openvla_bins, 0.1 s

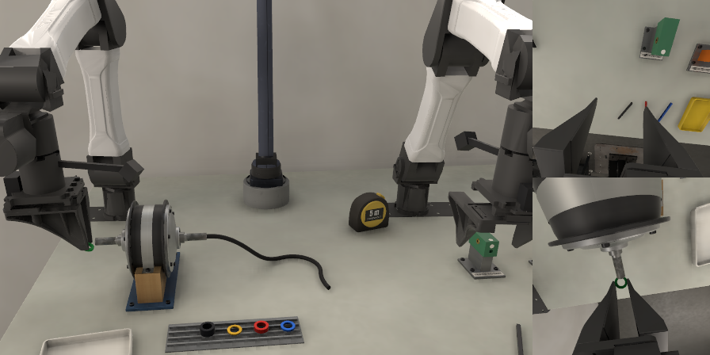R -275 95 766, 2 93 36, 10 36 -93, 20. L 306 84 694, -3 93 36, 100 2 1, 75. Camera 438, 0 -93 -36

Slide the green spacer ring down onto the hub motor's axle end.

125 123 125 129 132 119 66 128 128 128 128 128 128 255
